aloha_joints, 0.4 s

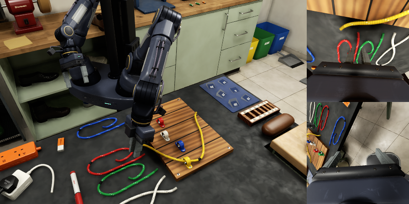R joints 50 -47 73 137 60 44 169, 291 -3 956, 44 39 -80, -1 -90 -44, 110. L joints 33 22 18 87 -17 53 -47, 522 384 909, 29 -11 -95, 57 82 7, 20. Torso joints 417. Camera 979 638 1558, -72 -28 -64, -36 93 -1
[0.570, 0.391, 0.310, 1.515, -0.303, 0.918, -0.826, 0.19, 0.874, -0.827, 1.274, 2.390, 1.052, 0.774, 2.957, 1.00, 0.417]

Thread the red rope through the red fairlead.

[0.565, 0.437, 0.298, 1.540, -0.322, 0.852, -0.818, 0.14, 0.875, -0.827, 1.275, 2.390, 1.052, 0.774, 2.957, 1.00, 0.417]
